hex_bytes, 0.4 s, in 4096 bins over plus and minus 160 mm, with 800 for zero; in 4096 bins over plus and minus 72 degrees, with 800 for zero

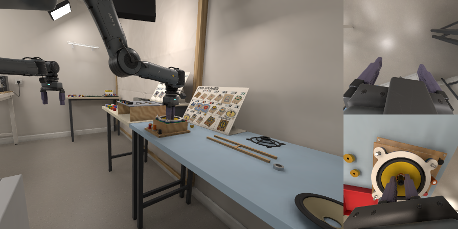R -1 179 877, 1 100 1, -55 1 -84, 23. L -713 129 947, 0 100 0, 100 0 -1, 94. Camera 1055, 1 18 98, 100 -4 0

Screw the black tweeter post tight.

8047FF7FD7FC8032D5C29800800800800800800000
